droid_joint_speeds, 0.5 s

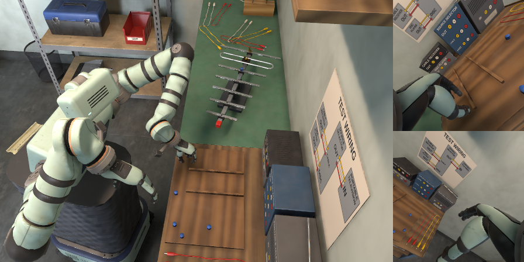R joints 140 80 -55 90 158 -151 107, 484 -266 454, 0 0 -100, 100 0 0, 81, tips 13 -10 103, 18 89 104, 3 90 105. L joints 136 57 -106 134 98 -95 152, 478 99 85, 0 0 -100, -97 -25 0, 14, tips 12 -21 105, 13 -58 106, 5 -36 63. Torso joints 95. Base. Camera 747 -603 1134, -20 62 -76, 95 31 -1

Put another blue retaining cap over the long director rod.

[0.00, 0.00, 0.00, 0.00, 0.00, 0.00, 0.00, 0.00, 0.000, 0.000, 0.000, 0.000, 0.000, 0.000, 0.000, 0.000, 0.000, 0.04, -0.64, 0.06, -0.32, 0.12, -0.02, 0.26, 0.83, 0.000, 0.000, 0.000, 0.000, 0.000, 0.000, 0.000, 0.000, 0.000, 0.000, 0.000, 0.000, 0.000]
